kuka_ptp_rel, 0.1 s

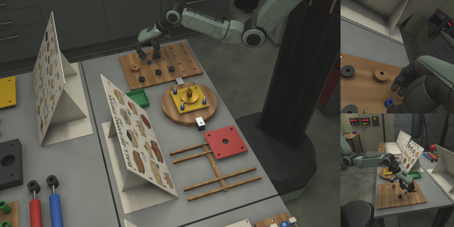R joints 61 21 85 1 -68 -1, 409 -549 48, 0 0 -100, 50 -87 0, 28, tips 19 32 149, 30 80 150, 8 80 149, -14 48 80. Torso joints 710. Base. Camera 1275 382 1071, -49 -45 -75, -67 75 -2

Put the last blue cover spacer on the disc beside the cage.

PTP_REL {A1 0.00, A2 -0.07, A3 -0.49, A4 0.00, A5 0.56, A6 -0.01}
GRIP(28.7)
